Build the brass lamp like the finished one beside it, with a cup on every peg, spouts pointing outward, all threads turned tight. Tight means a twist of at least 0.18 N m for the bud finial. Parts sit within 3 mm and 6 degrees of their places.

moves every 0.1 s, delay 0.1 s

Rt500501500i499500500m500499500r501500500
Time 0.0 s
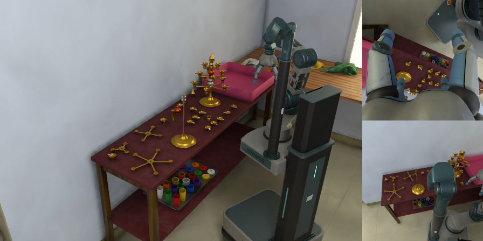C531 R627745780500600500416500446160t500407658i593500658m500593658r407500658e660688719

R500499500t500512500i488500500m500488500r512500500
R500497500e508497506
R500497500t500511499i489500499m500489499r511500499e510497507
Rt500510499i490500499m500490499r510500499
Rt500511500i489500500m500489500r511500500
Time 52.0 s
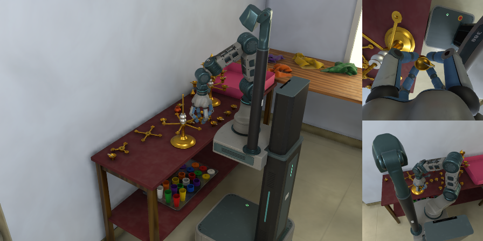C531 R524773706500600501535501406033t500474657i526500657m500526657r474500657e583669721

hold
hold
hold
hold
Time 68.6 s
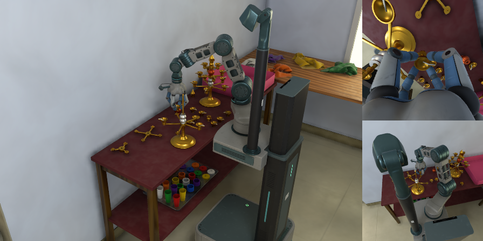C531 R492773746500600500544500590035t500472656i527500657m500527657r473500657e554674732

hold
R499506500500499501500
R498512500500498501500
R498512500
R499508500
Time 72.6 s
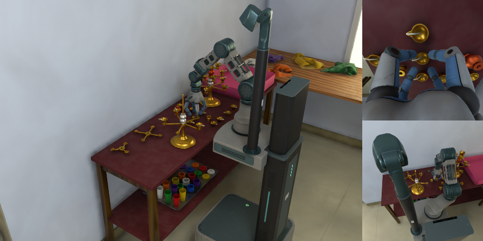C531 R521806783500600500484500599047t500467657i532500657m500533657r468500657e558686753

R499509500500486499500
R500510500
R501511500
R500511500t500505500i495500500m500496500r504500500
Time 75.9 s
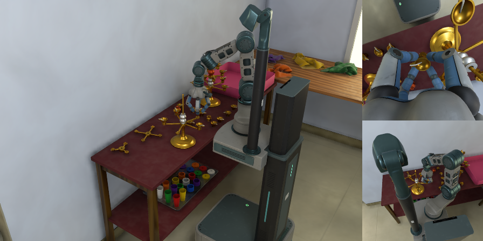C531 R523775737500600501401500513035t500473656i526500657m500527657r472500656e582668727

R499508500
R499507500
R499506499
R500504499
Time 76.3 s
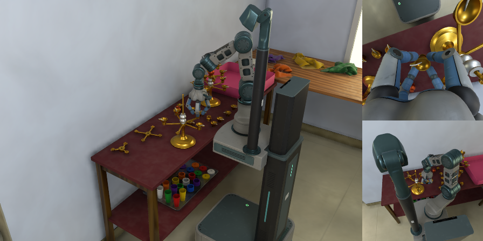C531 R522779737499600501401499514035t500473656i526500657m500527657r472500656e579669727

R500501500
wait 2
Rt500505498i491500497m499491497r509500497
Rt500502499i497500499m500497499r503500499
Rt500499500i501500500m500501500r499500500
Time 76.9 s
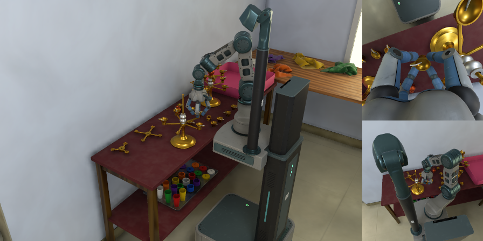C531 R522780737499600501401499514036t500473657i526500657m500528657r472500657e578669727

Rt500497500i503500500m500503500r497500500
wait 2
Rt500499500i503500500m500501500
Rt500498500m500502500
R500497500t500498501r499500501
R500486500i502500501
R499475502500498500500t500499501
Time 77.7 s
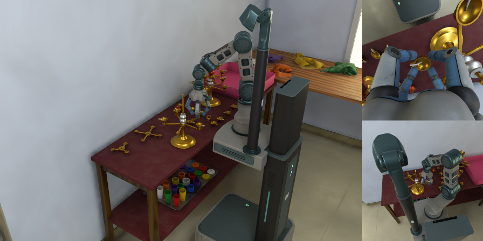C531 R522779737499600501401499514044t500468657i531500657m500532657r468500657e579669727

R496476513500487500500i501500500
R491483526500476500500
R488494535500468499500
R488503538500463499500
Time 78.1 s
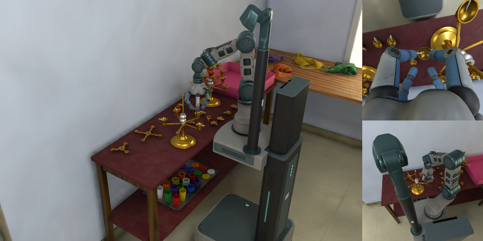C531 R521770742499600500400499496046t500467658i533500657m500532657r468500658e582668728

R488511536501460500500
R489518532501460500500e480511515
R491525526501460500500
R493530520501459500500
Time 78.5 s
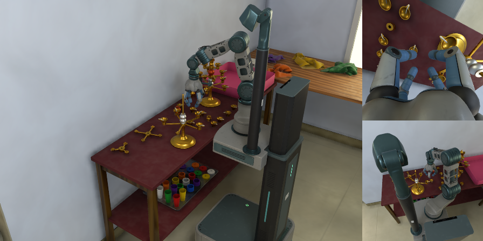C531 R516773755500600500414500449046t500467658i533500657m500532657r468500658e573671734

R493533516501459501500
R495536513501460500500
R497538511500461500500
R497540509500462500500
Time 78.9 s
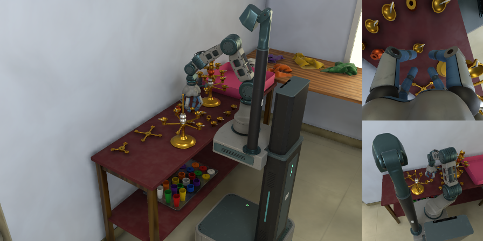C531 R513787765500600500463500407046t500467658i533500657m500532657r468500658e564677740

R497540507501466501500
R498536505501473501500
R499521503501484501500
R499507501
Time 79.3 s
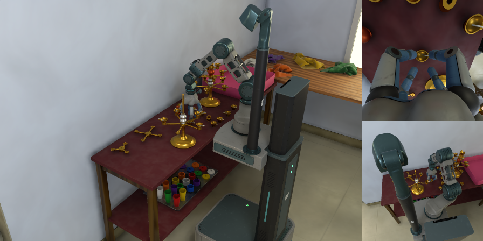C531 R512802768500600500508500400046t500467658i533500657m500532657r468500658e555685746

hold
hold
R500500500
hold
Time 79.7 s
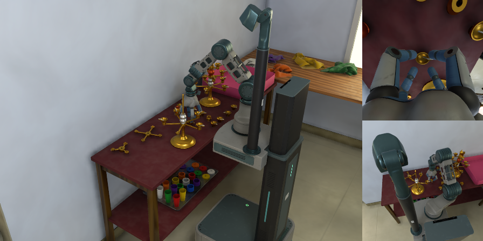C531 R512806768500600500517500401046t500467658i533500657m500532657r468500658e554686746

hold
R500508500499501499500
R500515500
R500516500
R501512500t500506500i496500501m500496501r506500500
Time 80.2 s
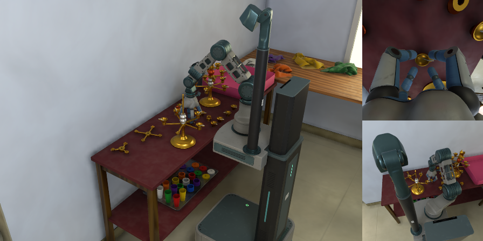C531 R512809768500600499516499401046t500467658i533500657m500532657r468500658e552688747

R500508500
R500504500t500506500i495500500r506500500
Rt500506500i494500500m500495500r506500500
Rt500502499i496500499m500497499r503500499
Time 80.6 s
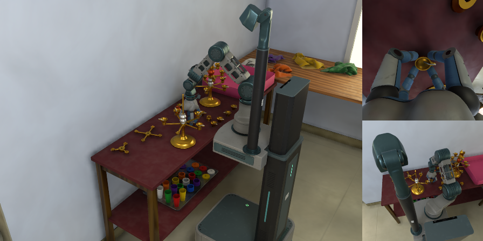C531 R512813769500600499516499401038t500472658i530500658m500530658r472500658e550690748

Rt500505498i492500497m500491497r508500497
Rt500508496i487500494m500486494r512500494
R500498500t500509496i486500494m500485494r514500494
R500484500500502500500
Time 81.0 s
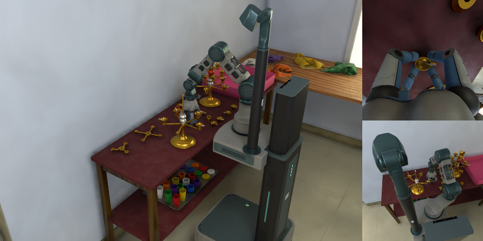C531 R512813768500600499516499401036t500474658i528500658m500529658r473500658e550690748

R501468497500504500500m500486494
R504454489500510500500e527476483
R507445481500517500500e535472477
R509443474500523500500e538472474
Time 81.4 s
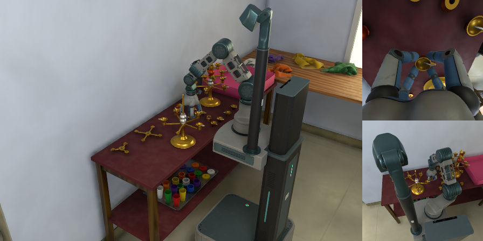C531 R513801767500600500509500400035t500474657i528500658m500528658r474500657e557683744

R509444470500525500500
R509447466499527499500
R509449463499529499500
R509453460499529499500
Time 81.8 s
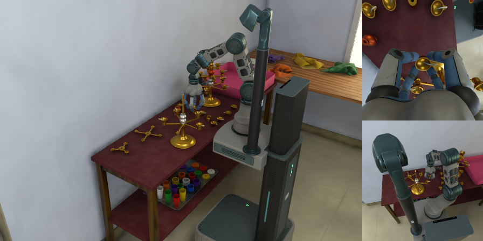C531 R517777754499600500473500404035t500474657i528500658m500528658r474500657e573672733

R508455457499529500500
R506458454499528500500
R505462450499527499500
R503468445499526499500
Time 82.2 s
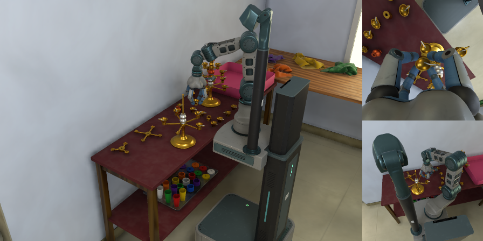C531 R520758736498600501436499423035t500474657i528500658m500528658r474500657e588668726

R499475441499523499500
R492487439499517499500
R484501440499511499500e471500495
R475518447499506500500
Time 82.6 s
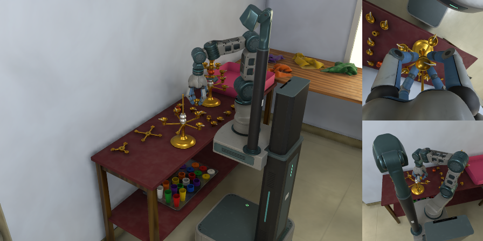C531 R519747713499600501415500448035t500474657i528500658m500528658r474500657e589668727

R468532457
R460542471
R457546484
R461542495
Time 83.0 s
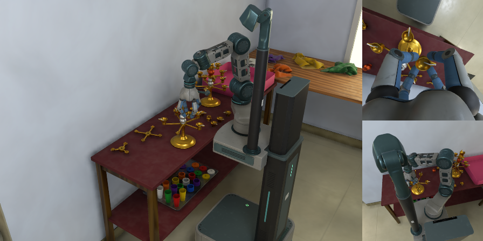C531 R506759695500600501412500452035t500474657i528500658m500528658r474500657e569669720

R468535501
R481521502
R493508501
Rt500507497i486501494r513501494
